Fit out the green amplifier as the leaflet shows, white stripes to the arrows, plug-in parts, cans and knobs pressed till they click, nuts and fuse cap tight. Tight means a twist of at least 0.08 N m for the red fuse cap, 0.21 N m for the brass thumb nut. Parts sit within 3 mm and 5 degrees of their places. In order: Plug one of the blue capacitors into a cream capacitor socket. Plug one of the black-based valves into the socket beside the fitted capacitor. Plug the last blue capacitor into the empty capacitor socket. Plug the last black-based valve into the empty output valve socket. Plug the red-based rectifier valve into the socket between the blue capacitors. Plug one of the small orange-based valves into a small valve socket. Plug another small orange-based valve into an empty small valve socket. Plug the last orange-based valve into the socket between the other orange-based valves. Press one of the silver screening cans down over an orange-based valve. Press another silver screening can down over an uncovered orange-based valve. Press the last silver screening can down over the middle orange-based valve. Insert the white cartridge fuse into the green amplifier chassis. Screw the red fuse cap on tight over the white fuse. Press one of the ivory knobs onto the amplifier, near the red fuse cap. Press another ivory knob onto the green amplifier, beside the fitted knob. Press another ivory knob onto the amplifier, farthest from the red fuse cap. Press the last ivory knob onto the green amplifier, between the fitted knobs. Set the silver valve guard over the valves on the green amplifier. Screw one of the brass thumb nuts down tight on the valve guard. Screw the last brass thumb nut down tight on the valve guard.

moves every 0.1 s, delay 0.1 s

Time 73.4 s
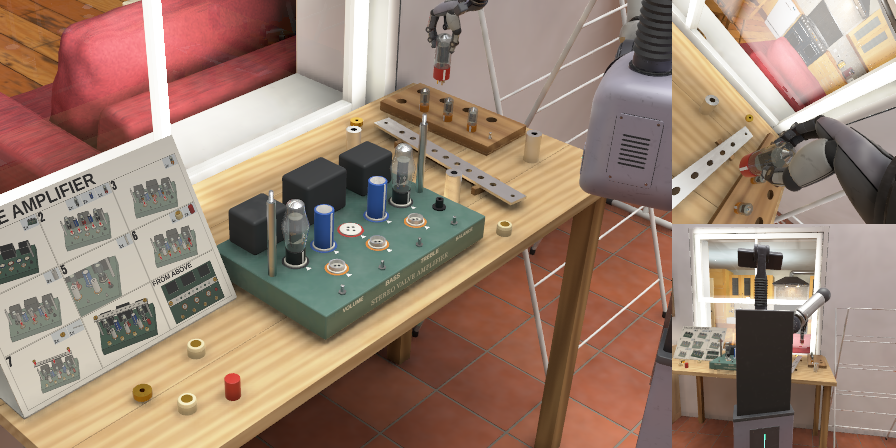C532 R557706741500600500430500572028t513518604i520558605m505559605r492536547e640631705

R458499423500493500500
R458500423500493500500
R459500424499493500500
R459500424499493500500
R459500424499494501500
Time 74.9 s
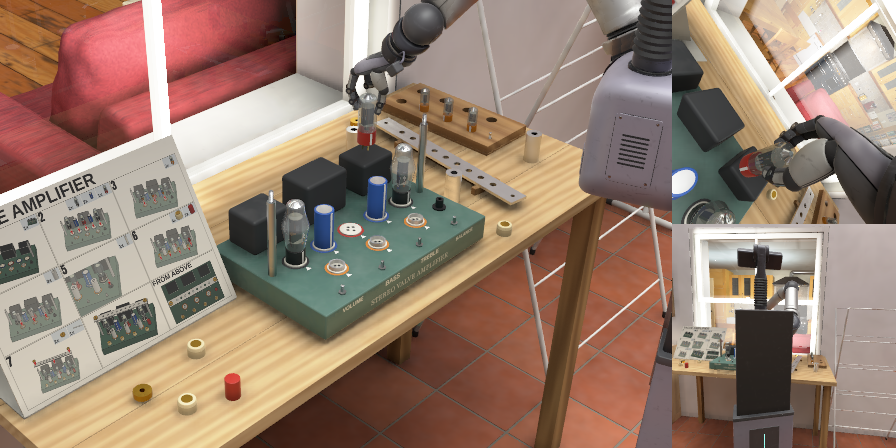C532 R519706674500600500417500556028t512518604i520558605m505559605r492536547e600623682

hold
B499499504
B498495516
B496490534
B495485550
B493482562
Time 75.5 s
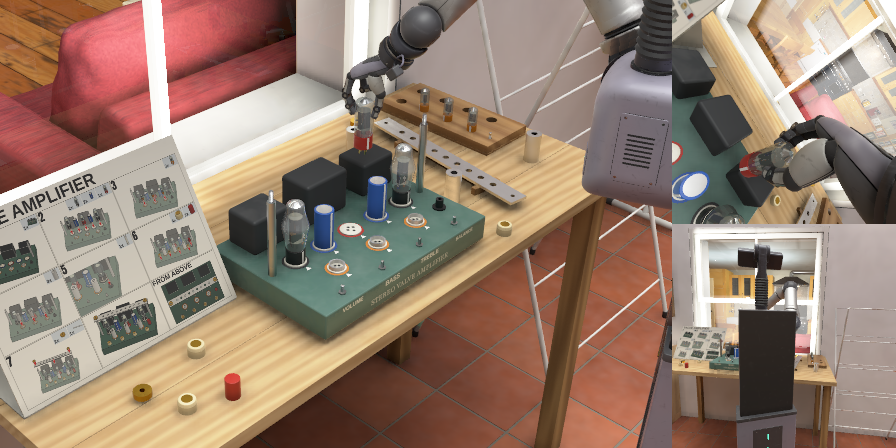C532 R517706666500600500413500548028t512518604i520558605m505559605r492536547e597623681

B493479568
B493479569
B493481564
B494484554
B496489539
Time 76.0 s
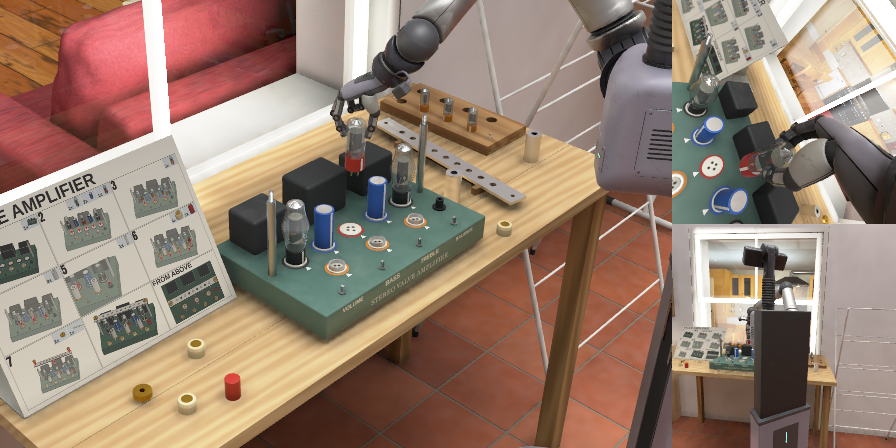C532 R513706646500600500404500527028t512518604i520558605m505559605r492536547e588623678

B498494521
hold
hold
hold
hold
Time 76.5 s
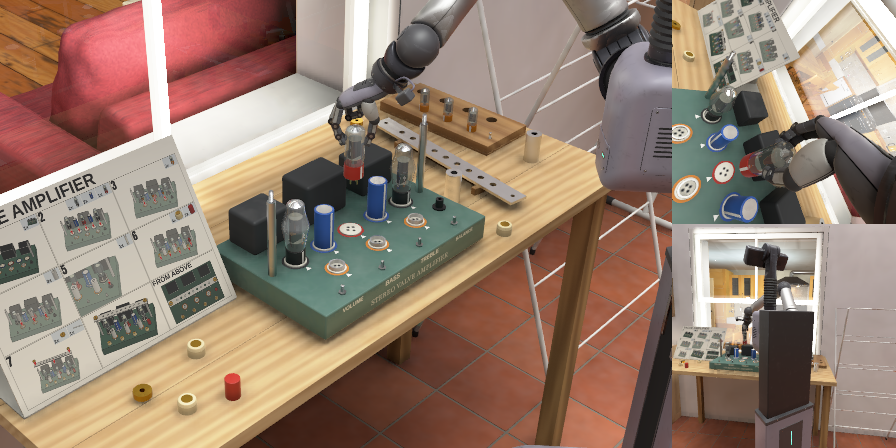C532 R513706642500600500403500524028t512518604i520558605m505559605r492536547e586623678

R501501499
R501505499
R501514499
R500523499
R500534498
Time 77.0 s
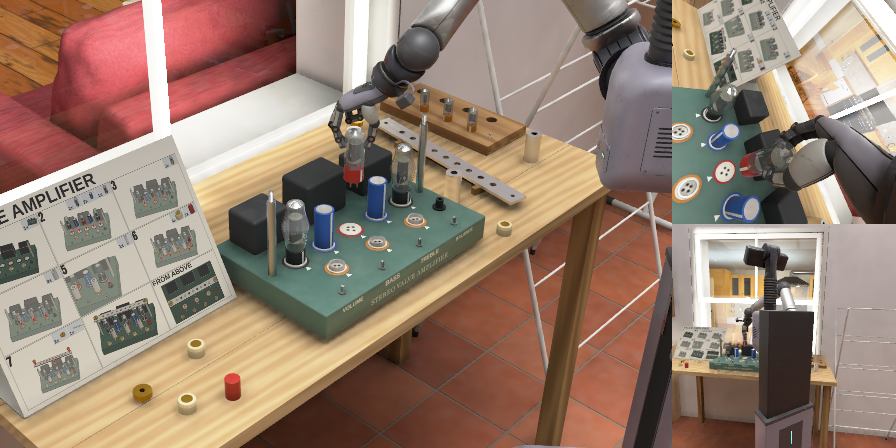C532 R513710642500600500403500524028t512518604i520558605m505559605r492536547e585624677

R499540497
R500541497
R500536498
R501526499
R501516499
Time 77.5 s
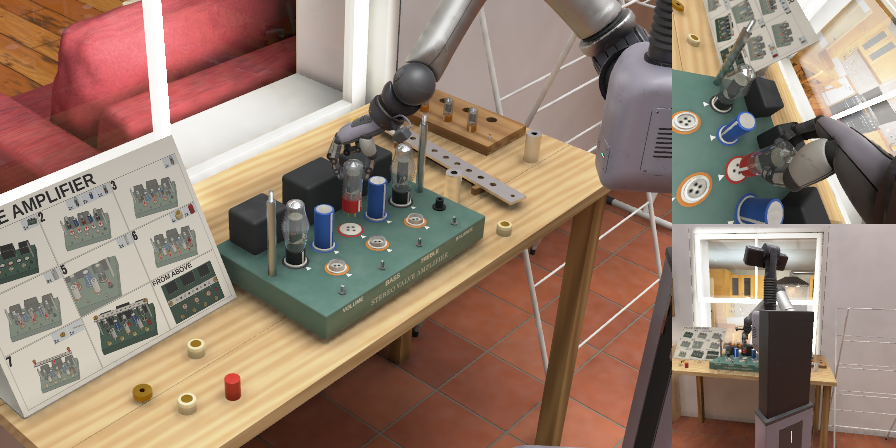C532 R513725642500600500403500524028t512518604i520558605m505559605r492536547e578630672

hold
R501502499
hold
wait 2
R500501500500501500500
R500503501500502500500
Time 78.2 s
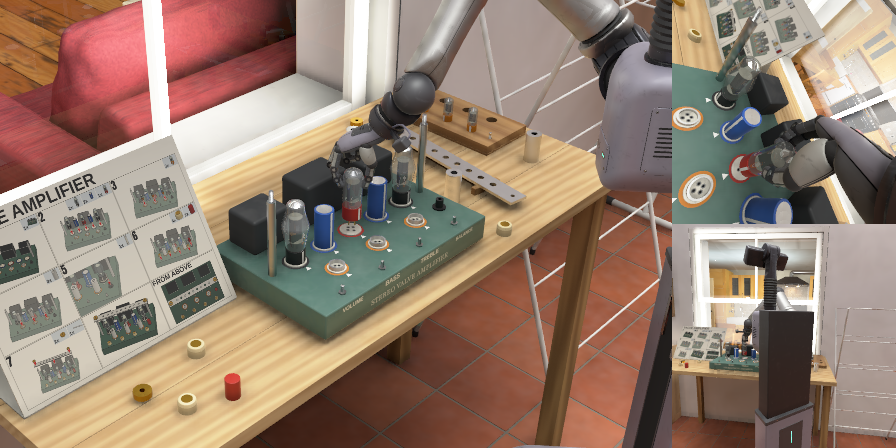C532 R513727642500600500403500524028t512518604i520558605m505559605r492536547e577631672

R500505501500503500500
R500505501
R500504500
R500504500
R501504499
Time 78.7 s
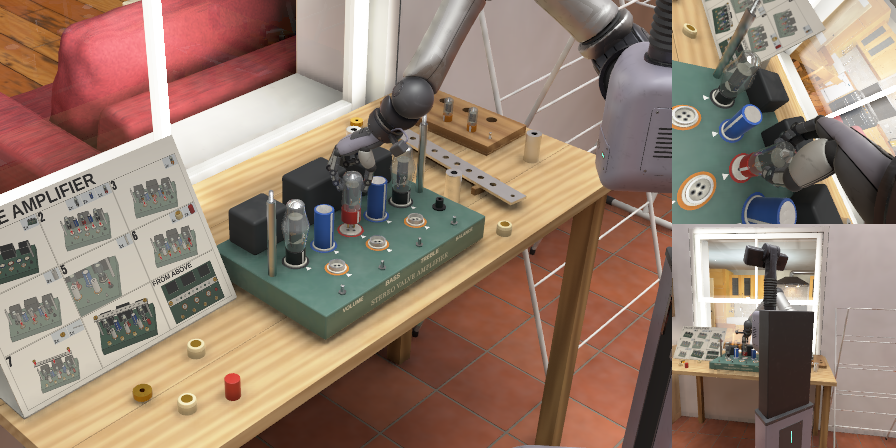C532 R512729642500600500404500526028t512518604i520558605m505559605r492536547e576632671

R501504499
R501504499
R501505499
hold
hold
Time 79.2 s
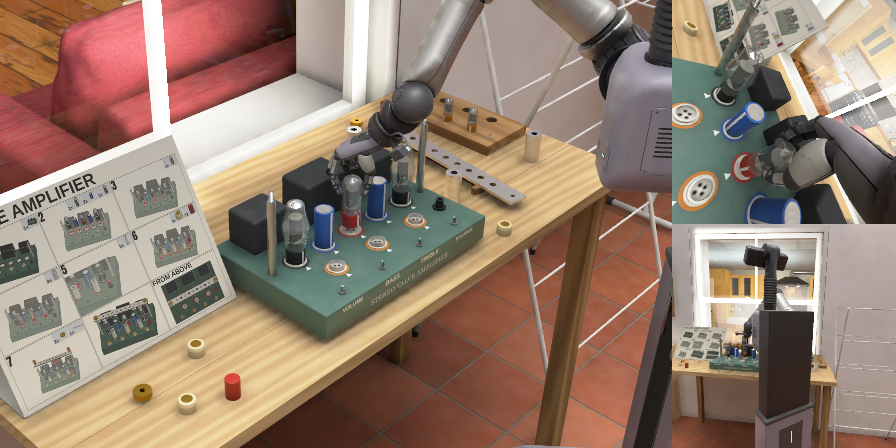C532 R512731642500600500404500526028t512518604i520558605m505559605r492536547e575633671

hold
R500502500t500517496i499492498m501492497
R500504499t502526491i498487496m500488495
R500507499t502528490i498486496m500486495
R500509499t503530490i498485496m500485495
R501510499t503529490
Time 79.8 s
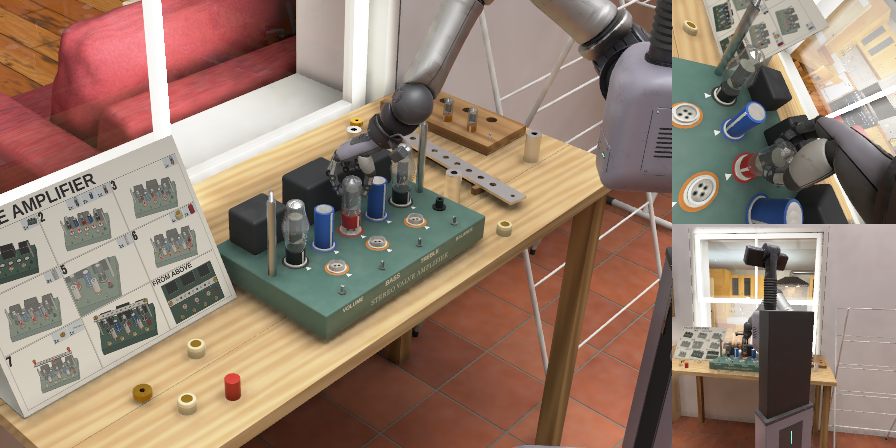C532 R512732642500600500404500526027t512518604i519558605m505559605r492536547e574634671

R500509499
R501509500
R501510500
R501511500
R501512500
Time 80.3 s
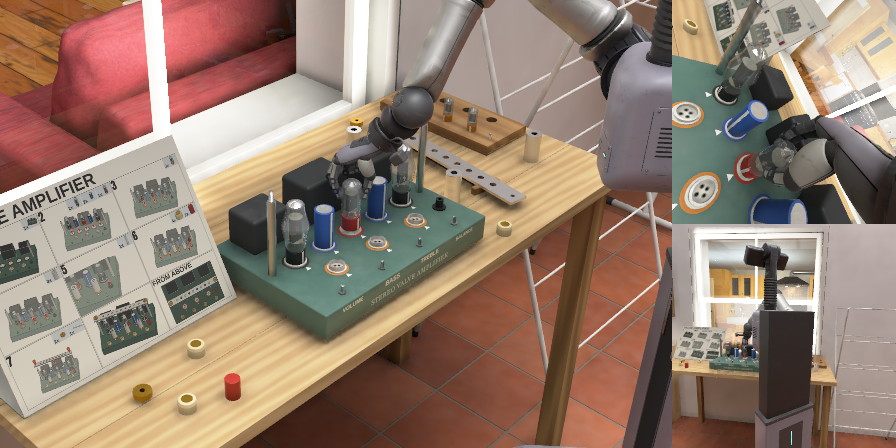C532 R512733642499600500404499526027t511518604i519557605m506558605r492536547e574635670

R501512500
R501512500
R500511500
R501510499
R501512499
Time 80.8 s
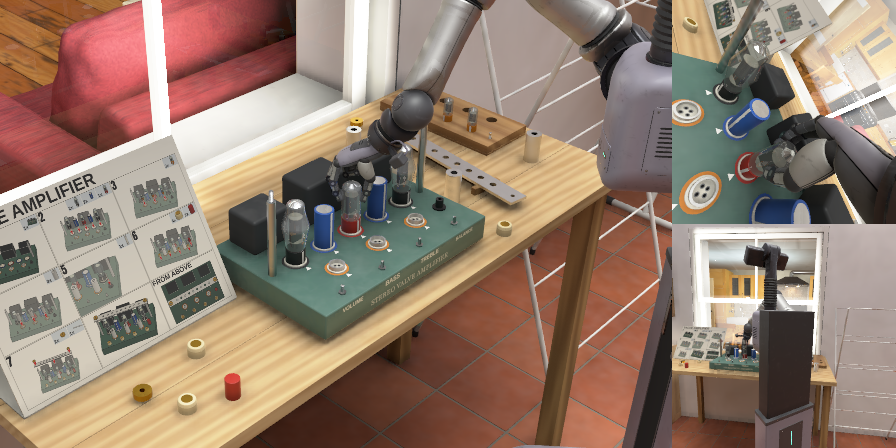C532 R512734642499600500404499526027t511518604i519557605m506558605r492536547e573636670

hold
R501513499
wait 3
R501506499t502515497i499492498m499492498
R501500499t501500500i500499500m500499500
R500495499t500499500i500501500m500501500
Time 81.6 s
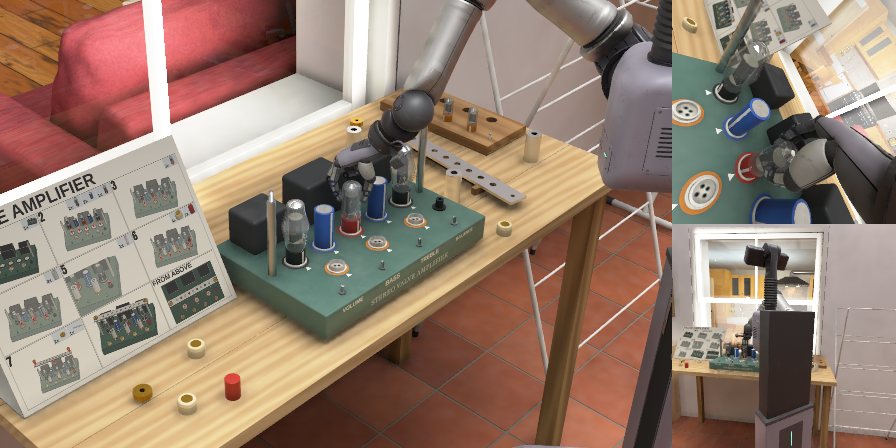C532 R512734642499600500404499527028t511518604i520558605m506559605r492536547e573635670

R501490499t500498500i500503500m501503500
R501479501500501500500t500497500i500504500m500504500
R502470505500502500500t500494500i500509500m500508500r500499502
R502471518500505500500t501494500m499506500r500499504
R503478534500510500500t501497500r500498505
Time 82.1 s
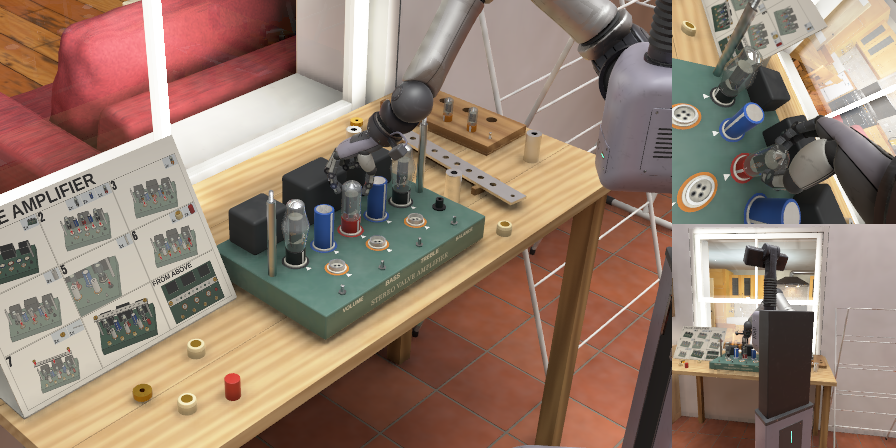C532 R512729643500600500404500527038t511513604i520563606m506564605r492535548e576632671

R505488556500516500500t501499500r500499505
R508494573500520500500r500499504
R510499584501524500500r500500503
R513503588501525500500t501501500
R515507588501526500500
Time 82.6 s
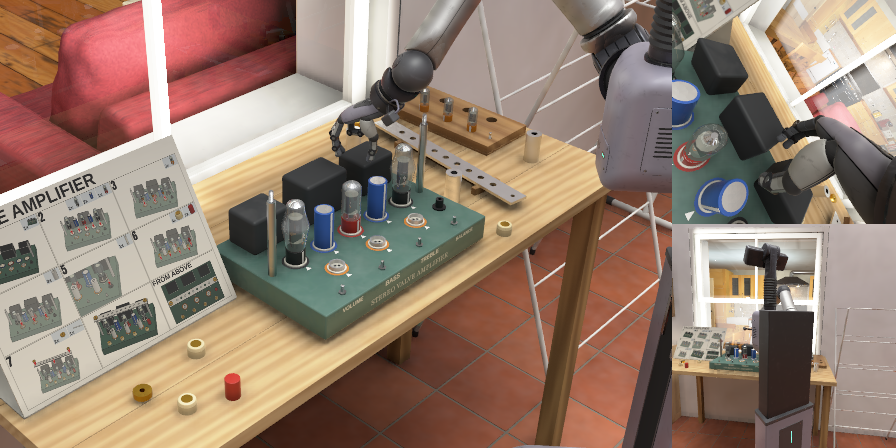C532 R515724669500600500414500550046t512510604i520568605m505568605r492534555e584628685

R517510587500526500500
R519512586500527500500
R521513586500527500500
R523513585501527500500
R525513584501526500500
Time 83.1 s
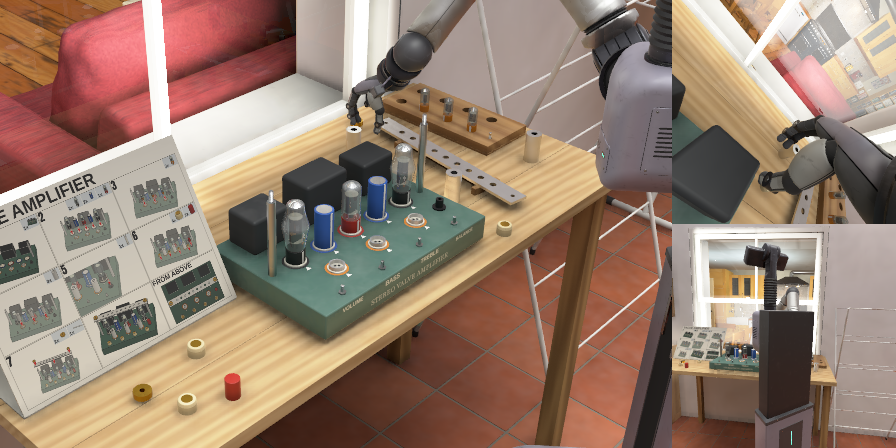C532 R522728705500600499438501578045t513511604i520568605m505568605r492534555e590631698

R527513582501526500500
R529513581501526500500
R532513580501526499500
R534513579501526499500
R536513578501526500500
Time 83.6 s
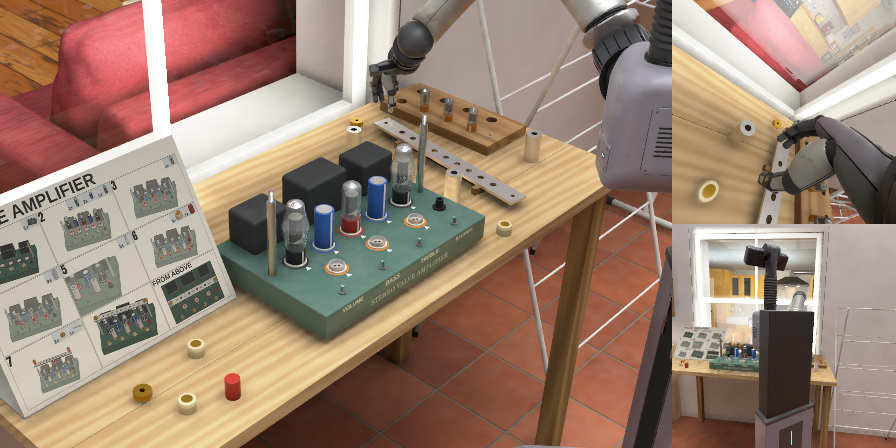C532 R533734739500600500471500596045t513511604i520568605m505568605r492534555e595638709

R537513577501526500500
R539513576501526500500
R540512573500526500500
R538512565500523500500
R534510554501520500500
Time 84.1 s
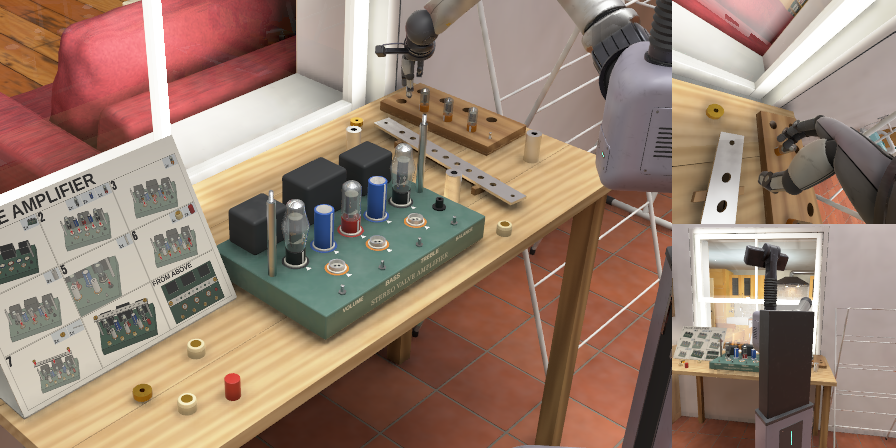C532 R547739767500600500503500600045t513511604i520568605m505568605r492534555e598646717

R524508537501514500500
R515504522501508500500
R507501510501504500500
hold
hold
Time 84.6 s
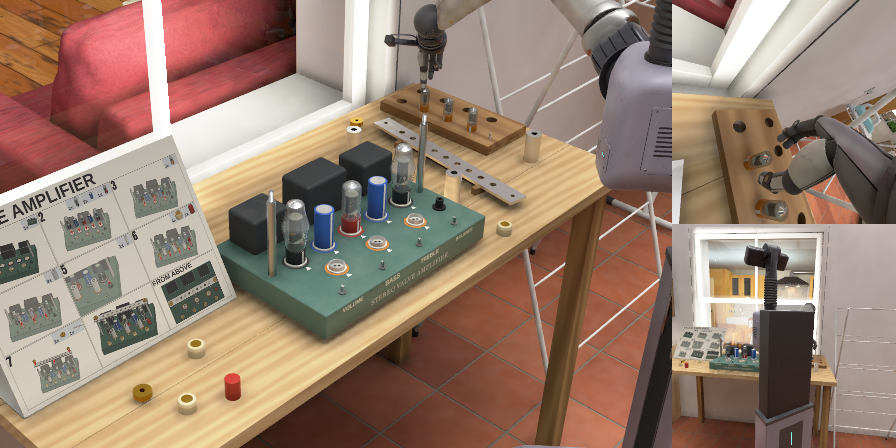C532 R557743783500600500523500597045t513511604i520568605m505568605r492534555e601655722

hold
hold
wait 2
R500506499t500505500i500495500m500495500
R500512500
R500520500t500505500i500495500m500495500
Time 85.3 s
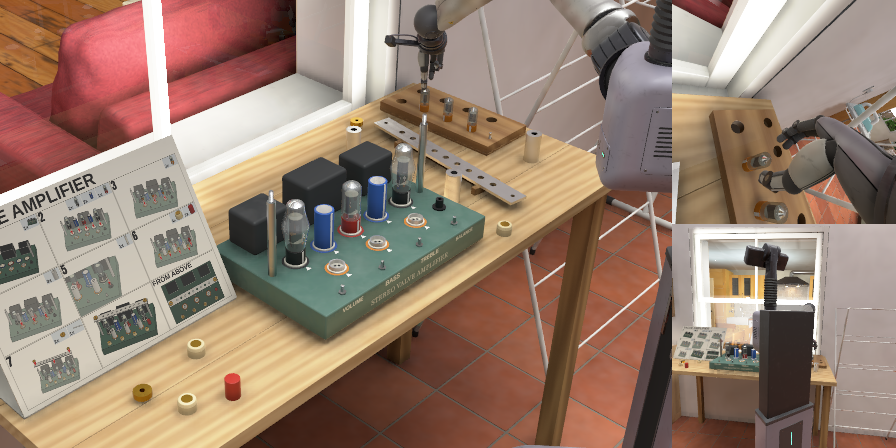C532 R557743783500600500523500597040t513513604i520566606m505565605r492534555e601655722

R499523500t500504500i500495500m500495500
R500521499t500504500i500495500m500495500
R500515499t500504500i500494500m500495500
Rt500504500i500494500m500495500
Rt500504500i500494500m500495500
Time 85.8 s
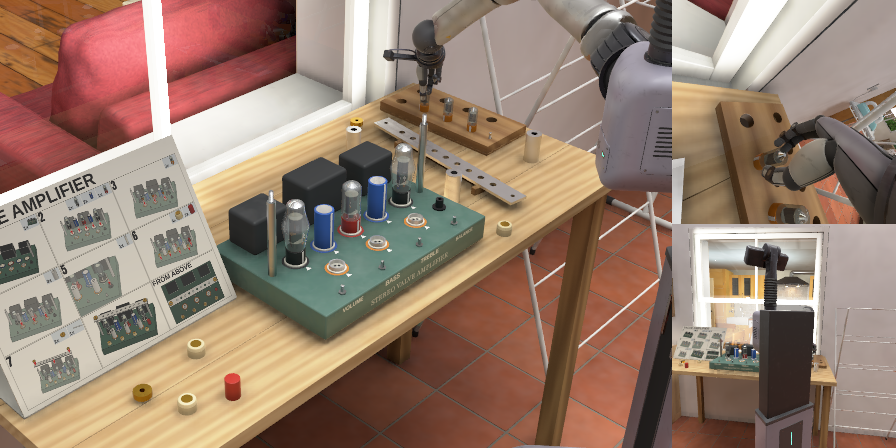C532 R557752783500600500523500597025t513519604i520556606m505557605r492534555e598661722

Rt500504500i500494500m500495500
Rt500504500i500494500m500495500
Rt500504500i500494500m500495500
Rt500501500i500498500m500499500
Rt500507498i499497498m500498498r500500499
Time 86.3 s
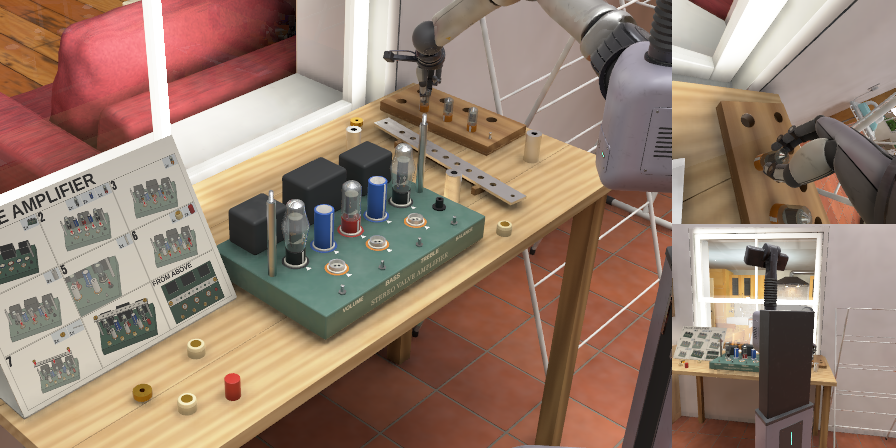C532 R557752783500600500523500597016t513522605i520550606m505552606r492534555e598661722

Rt501513496i499495497m500495497r500500498
Rt501516495i499493497m499493497r500500497
Rt501513497i499494498m499494498
Rt501512497i499493498r500500498
Rr500500498
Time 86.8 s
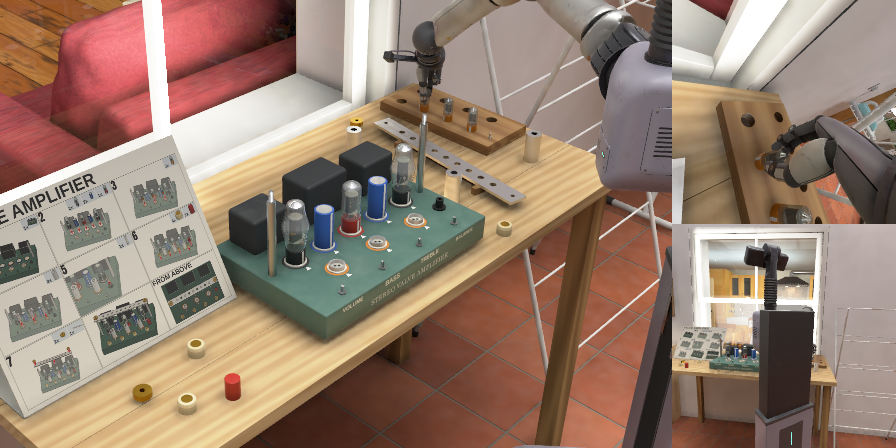C532 R557752783500600500523500597014t513524604i520550605m505552605r492534552e598661722

Rt501510497i499494498m500495498r500500498
R500497499r500500498
R500492499r500500498
R501485499r500501498
R497477492500497500500
R491472480500492500500
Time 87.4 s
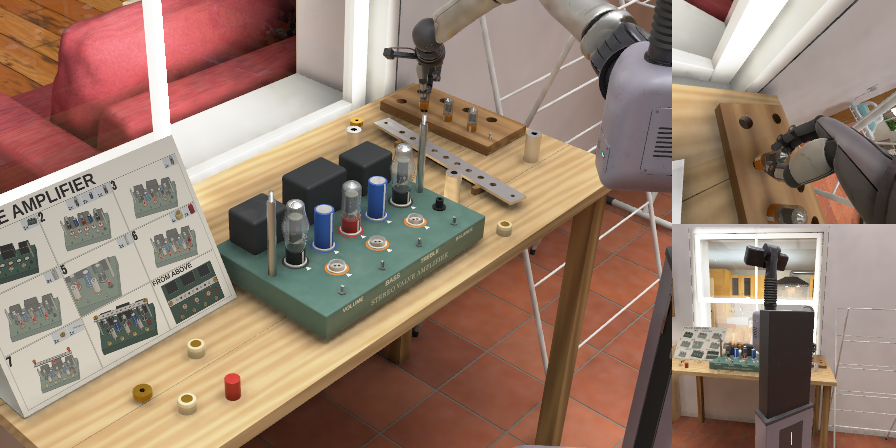C532 R556748783500600500523500597014t513524604i520549605m505552605r492535548e599659722

R482469463500485500500r500501499e504464489
R474468446500479500500
R469467434500474500500
R466467427500471500500t501511497m500494498r500501499
R466467424500469500500
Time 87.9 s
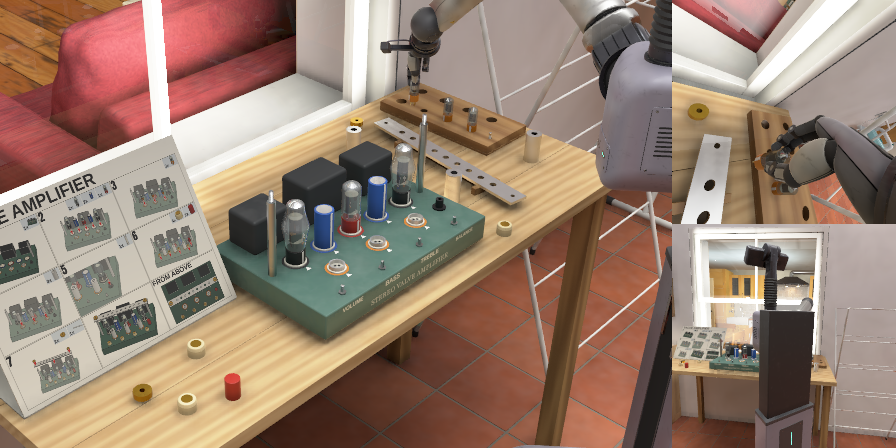C532 R546736763500600500494500600014t513524604i520549605m505552605r492536547e600642715

R467468422499469500500t501513496i498494498
R468468421499469500500t501514496i498493498m500493497
R469468420499468500500t501515496
R470468420500468500500
R472468420500468500500i499492497
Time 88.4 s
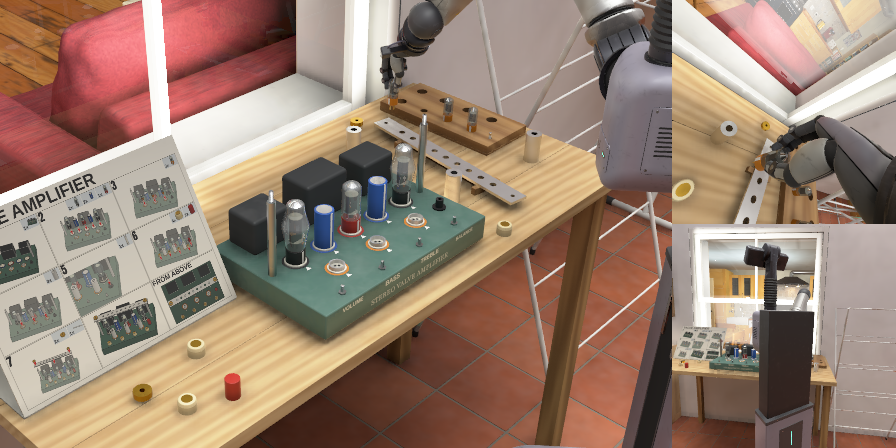C532 R532723731500600500452500587014t513524604i520550606m505552605r492536547e601630706

R473469419500469500500
R475469419500469500500
R476473418500469499500
R477479417500468500500
R478486417499468500500
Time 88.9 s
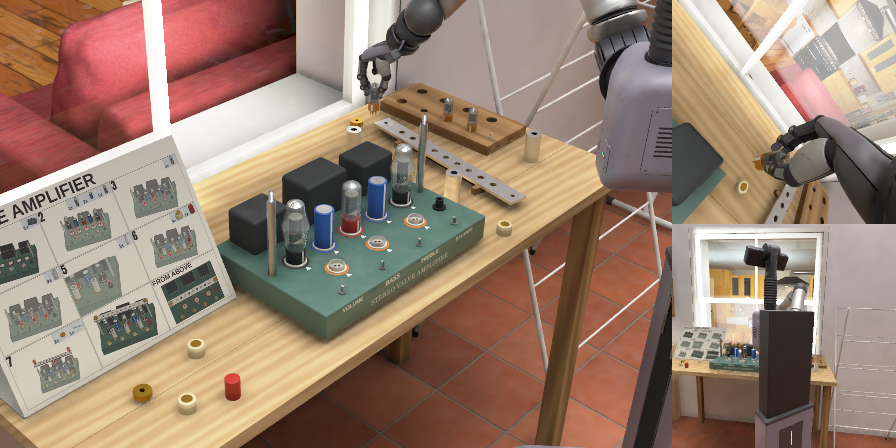C532 R523712702500600501421500562014t513524604i520549605m505552605r492536547e601624699

R480493417499468500500
R482497416499469500500
R483499416499469500500
R484499415499469500500
R485499415500468500500
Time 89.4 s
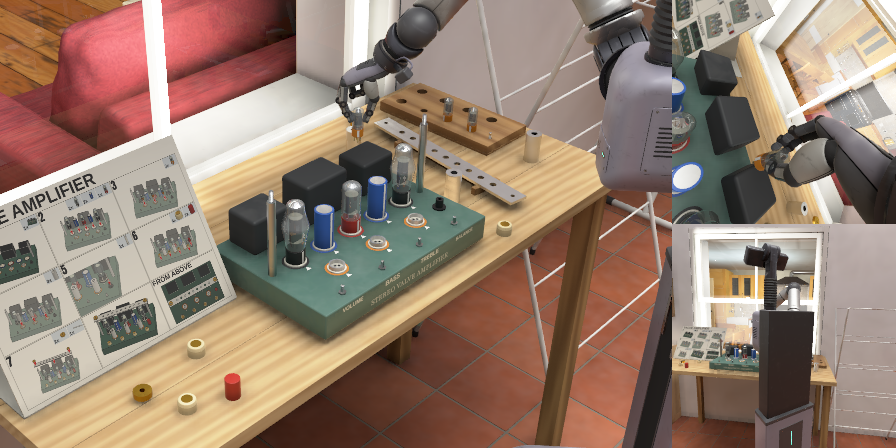C532 R514710668500600500402500522014t513524604i520549605m505552605r492536547e594623692

R487501414500468500500
R488503413499468500500
R490510414499469500500
R491521415499470501500e464526467
R493534424499473501500e465530464
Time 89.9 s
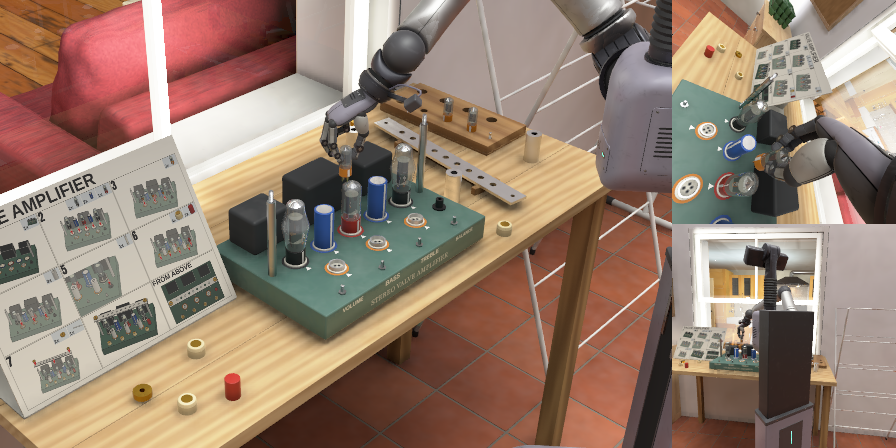C532 R508713630501600501404501473014t513524604i520549605m505552605r492536547e579631680

R495545437499478501500e467533463
R497550455499484500500e473532468
R498549473499490500500e479527473
R499541487e486520479
R500528495e492513486
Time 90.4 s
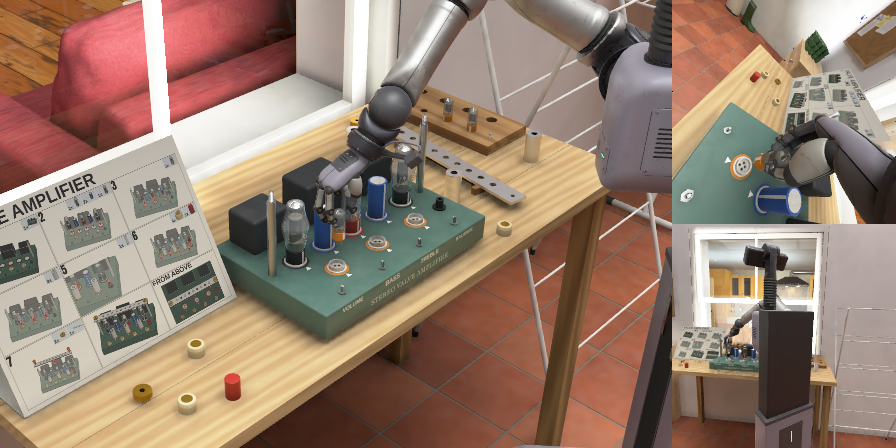C532 R507730612500600500412500453014t513524604i520549605m505552605r492536547e569641669

R501516499t501510497i499495498m500495497e496507492
Re498503497
Rm500495498
hold
hold
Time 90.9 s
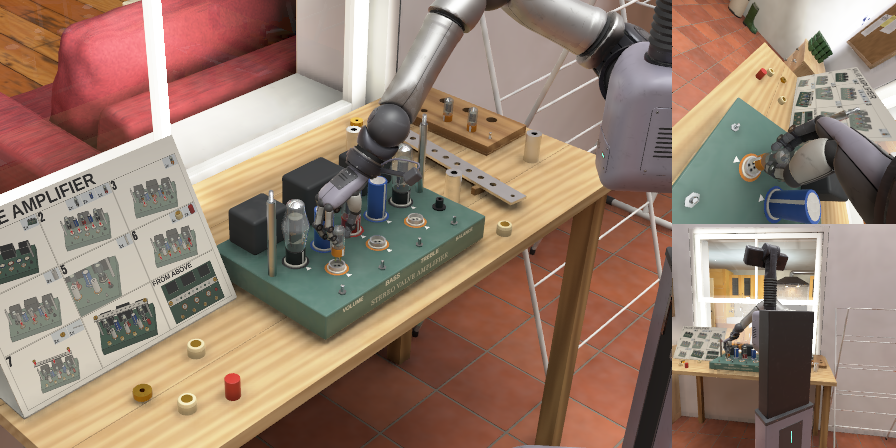C532 R507735611500600499412500452014t513524604i520549605m505552605r492536547e567644665

hold
R501501500
R501505501500502500500
R501509501
R501511501
R500510500
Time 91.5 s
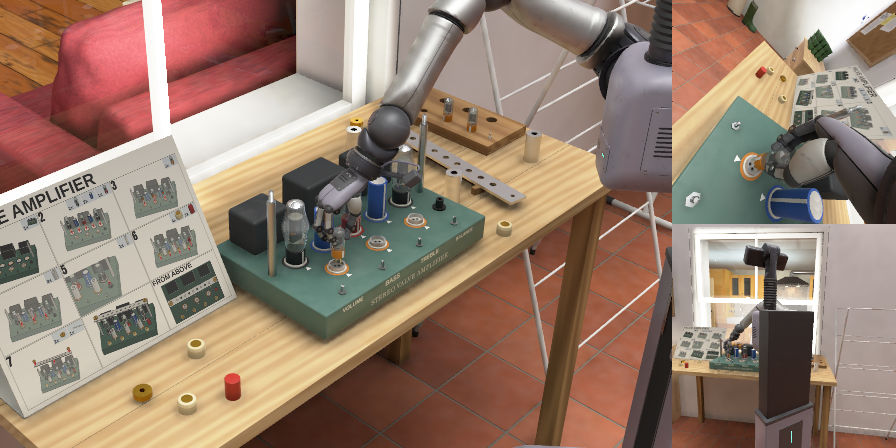C532 R507737612500600499412500453014t513524604i520549605m505552605r492536547e567645664

R501508500
R501506500
R501505500
R501505500
Rt502512497m500494498
